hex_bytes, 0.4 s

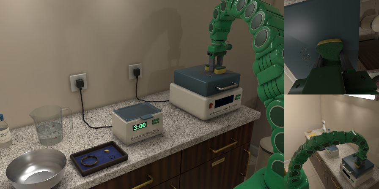R 389 410 1378, 0 100 -1, 84 1 55, 46. Camera 628, 0 38 93, 100 0 0

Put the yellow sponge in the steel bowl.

7FF6217FC8008008008BC
